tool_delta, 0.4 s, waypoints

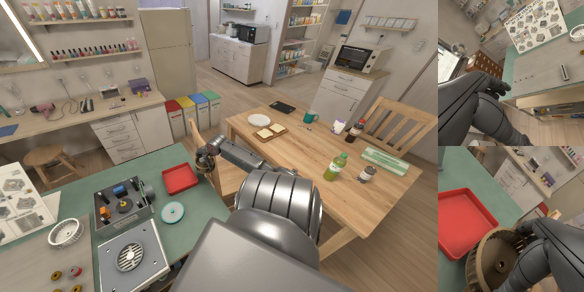R -75 614 564, 1 100 0, -64 1 77, 81, tips 13 -17 100, 18 93 102, 3 93 103, -11 91 102, -24 87 86. L -487 336 -297, 0 100 0, 89 0 -46, 81, tips 13 10 103, 18 -89 104, 3 -90 105, -11 -90 102, -24 -88 86. Base. Head -62 42. Camera 757, 0 67 74, 100 0 0

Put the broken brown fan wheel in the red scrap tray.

R580568541499501501500t496509502i499491503m501492501r501493502l500501500 L500499500 B500500499 E501500
